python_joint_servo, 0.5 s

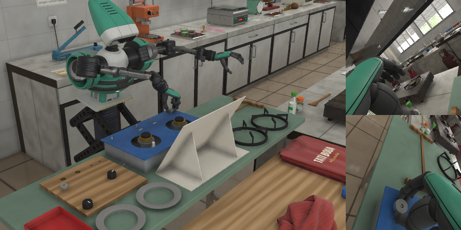R joints 126 32 -116 109 112 -36 -8, 459 37 92, 0 0 -100, 27 96 0, 21, tips 14 28 124, 23 64 125, 7 64 125, -10 43 56, -22 42 51. L joints 119 103 -104 122 14 -48 76, 544 514 226, 64 31 -71, -63 -33 -71, 73, tips 15 -3 125, 21 -91 126, 4 -91 125, -12 -91 122, -27 -91 108. Torso joints 188. Base. Camera 1688 -1383 872, -60 70 -40, 76 65 0
right.servo_j([2.197, 0.555, -2.022, 1.896, 1.956, -0.627, -0.147])
right.gripper.move(0.021)
right.move_thumb(0.014, 0.028, 0.124)
right.move_index(0.023, 0.064, 0.125)
right.move_middle(0.007, 0.064, 0.125)
right.move_ring(-0.010, 0.043, 0.056)
right.move_little(-0.022, 0.042, 0.051)
left.servo_j([2.085, 1.804, -1.821, 2.130, 0.244, -0.830, 1.330])
left.gripper.move(0.073)
left.move_thumb(0.015, -0.003, 0.125)
left.move_index(0.021, -0.091, 0.126)
left.move_middle(0.004, -0.091, 0.125)
left.move_ring(-0.012, -0.091, 0.122)
left.move_little(-0.027, -0.091, 0.108)
torso.move(0.188)
base.move(0.000, 0.000, 0.000)

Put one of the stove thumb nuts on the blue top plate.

right.servo_j([2.448, 0.406, -2.209, 2.075, 1.332, -0.624, 1.165])
right.gripper.move(0.005)
right.move_thumb(0.018, 0.043, 0.120)
right.move_index(0.022, 0.055, 0.123)
right.move_middle(0.007, 0.059, 0.124)
right.move_ring(-0.011, 0.042, 0.056)
left.servo_j([2.086, 1.802, -1.819, 2.130, 0.246, -0.833, 1.327])
left.move_middle(0.004, -0.091, 0.126)
left.move_ring(-0.013, -0.091, 0.122)
left.move_little(-0.027, -0.093, 0.107)
